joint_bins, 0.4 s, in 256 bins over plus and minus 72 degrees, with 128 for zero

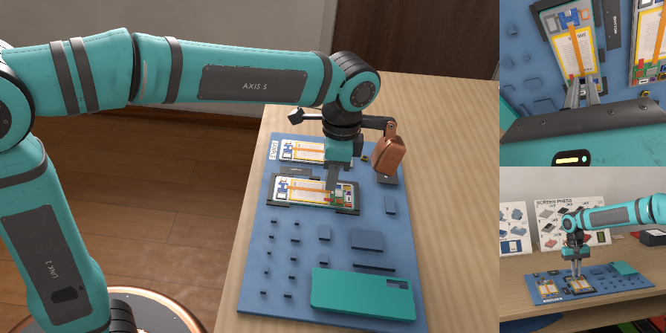R joints -30 -9 113 0 76 32, 492 245 46, 0 -1 -100, 3 100 -1, 11. Camera 400 -477 666, -8 77 -64, 99 11 2

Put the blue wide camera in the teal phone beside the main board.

127 131 126 128 127 129 22
